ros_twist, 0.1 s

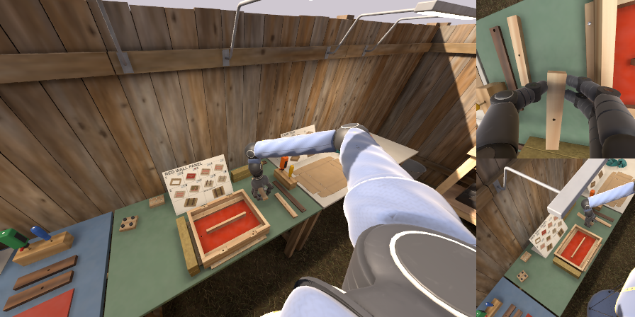R 665 -520 113, -8 -27 -96, 20 94 -28, 28, tips 0 -25 176, 15 26 178, -15 26 178. Base. Camera 134 -49 931, 71 -37 -60, -47 -88 0

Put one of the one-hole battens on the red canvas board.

twist: {linear: {x: -0.099, y: 0.145, z: 0.035}, angular: {x: -0.36, y: 0.08, z: 0.11}}
gripper: {position: 0.013}
thumb: {thumb_x: 0.000, thumb_y: 0.000, thumb_z: 0.000}
index: {index_x: 0.000, index_y: 0.000, index_z: 0.000}
middle: {middle_x: 0.000, middle_y: 0.000, middle_z: 0.000}
cmd_vel: {linear: {x: 0.000, y: 0.000}, angular: {z: 0.00}}
